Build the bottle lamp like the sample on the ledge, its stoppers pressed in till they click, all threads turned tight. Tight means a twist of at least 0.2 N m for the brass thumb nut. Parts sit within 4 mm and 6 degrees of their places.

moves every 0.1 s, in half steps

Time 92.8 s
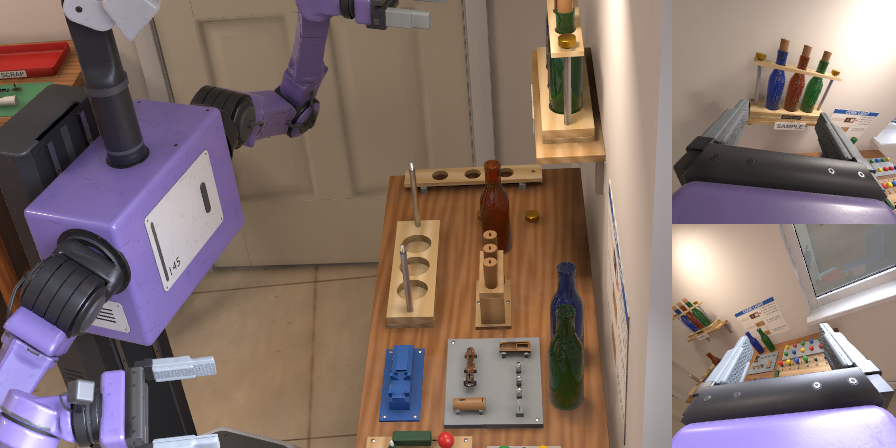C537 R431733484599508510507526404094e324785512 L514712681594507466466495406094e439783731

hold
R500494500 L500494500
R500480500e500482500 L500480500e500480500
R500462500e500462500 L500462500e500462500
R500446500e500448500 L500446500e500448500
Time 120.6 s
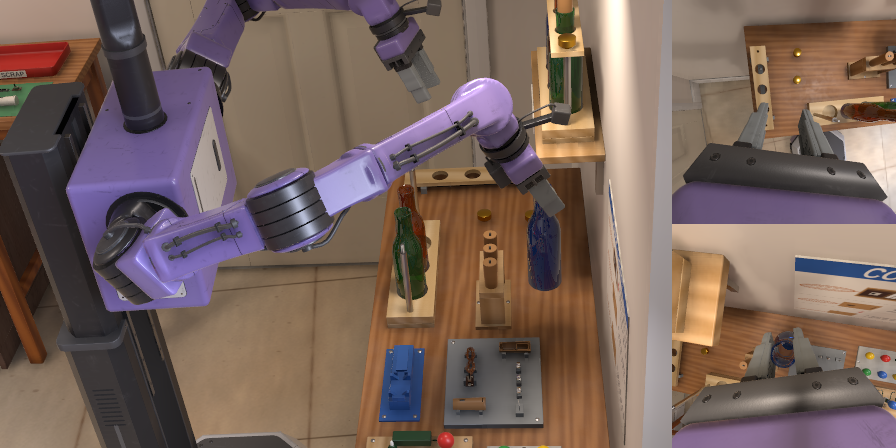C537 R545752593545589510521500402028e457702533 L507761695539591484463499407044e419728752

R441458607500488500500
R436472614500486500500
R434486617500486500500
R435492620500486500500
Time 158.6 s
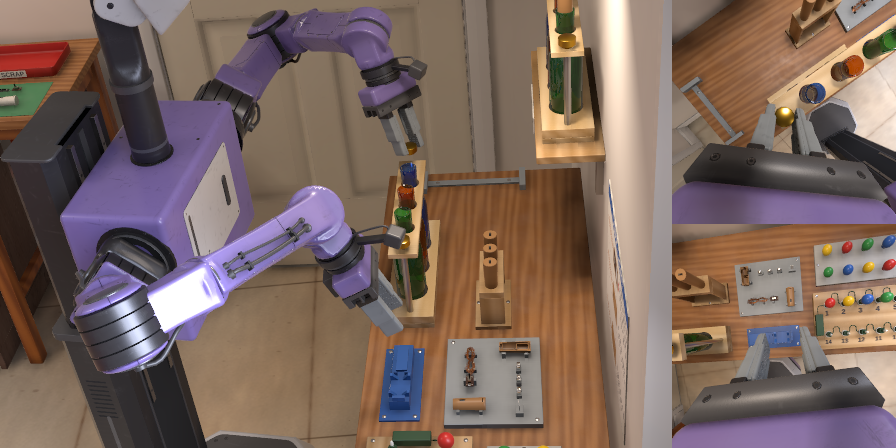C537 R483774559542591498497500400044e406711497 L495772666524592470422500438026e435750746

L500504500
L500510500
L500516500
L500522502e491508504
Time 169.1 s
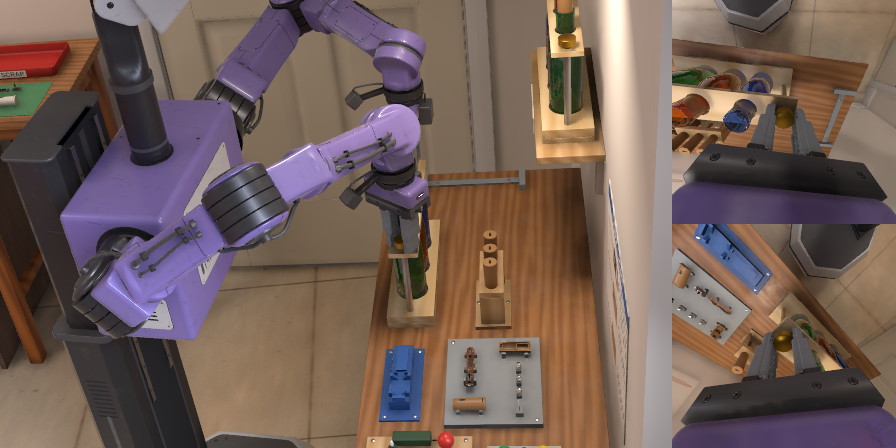C537 R489780608500600500426500567026e441704542 L495779666500600500518500598026e450730737

R498500500500500500508 L500500500500500500508
hold
hold
R500498500500492500500 L499498498500492500500
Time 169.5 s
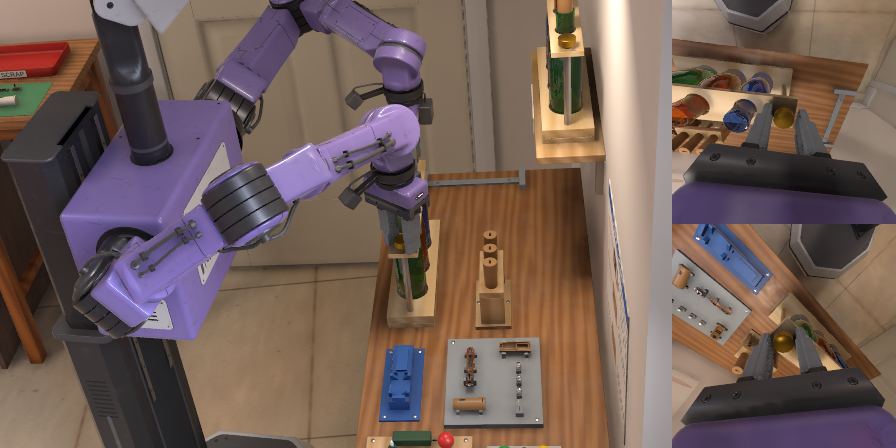C537 R488780608500600500426500568034e441704542 L495779666500600500518500598034e450730737

R500498500500452500500 L499498498500454500500
R500500500500408500500 L498500500500410500500
R500500500500378500500 L500500500500378500500
R500500500500366500500 L500500500500366500500
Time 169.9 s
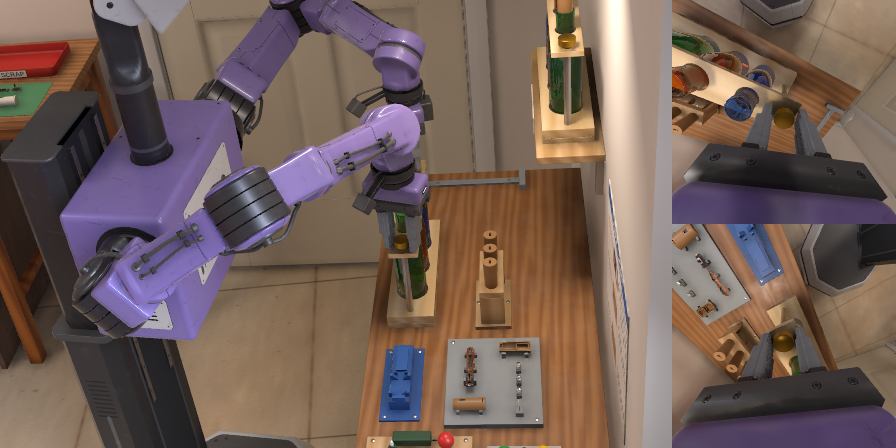C537 R488779608500600500405500531034e442705541 L495779666500600500477500597034e450730737

R500500500500362500500 L500500500500362500500
R498500500500360500500 L500500500500362500500
R499500498500360500500 L500500500500360500500
R500500500500360500500 L500500500500360500500
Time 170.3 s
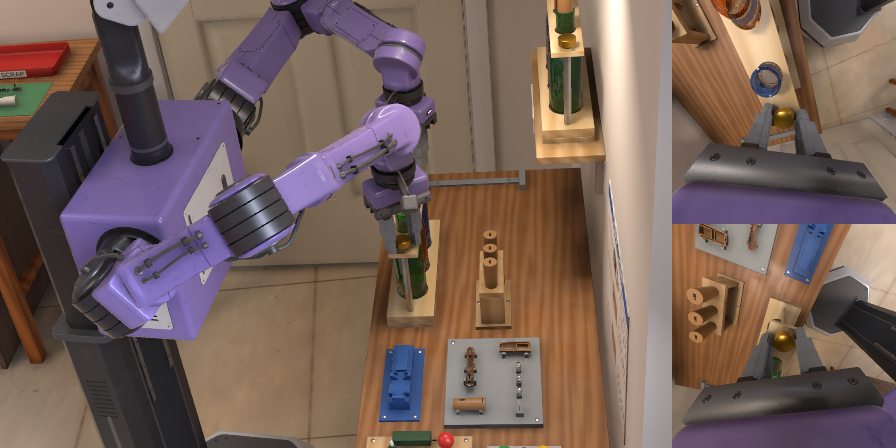C537 R488779608500600500413500451034e443707539 L495779666500600500413500549034e450731737

R500500500500362498500e500504498 L500500500500360500500
R500500500500362498500 L500500500500362500500
R500500500500362498500 L500500500500362500500
R500498500500360500500 L500498500500362500500
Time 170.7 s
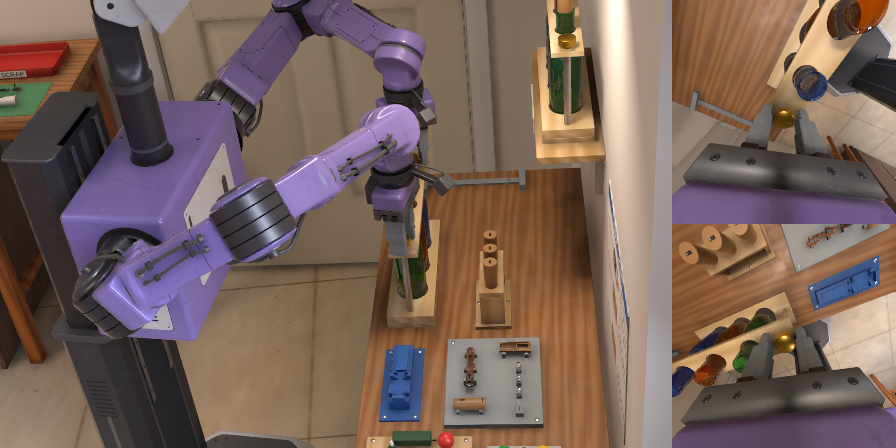C537 R488779608500600500477500403034e443708539 L495779666500600500405500469034e451732737

R500500500500360500500 L500500500500362500500
R500500500500360500500 L498500500500362500500
R500500500500362500500 L498500500500362500500
R500500500500362500500 L498500500500360500500
